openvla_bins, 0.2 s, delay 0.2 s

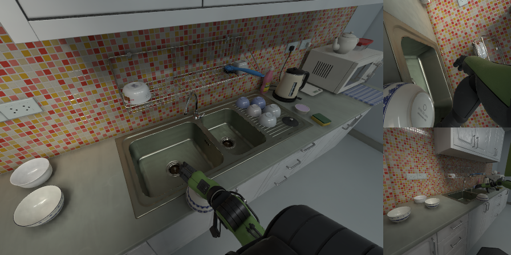R 28 212 627, 7 15 99, -83 -54 15, 96, tips 15 -36 107, 21 130 107, 4 130 108, -12 131 104. Base. Head -29 43. Camera 702, 0 -73 -68

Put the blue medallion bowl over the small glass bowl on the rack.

132 134 133 106 138 144 255 128 128 128 128 128 128 128 128 128 128 128 128 128 128 128 128 128
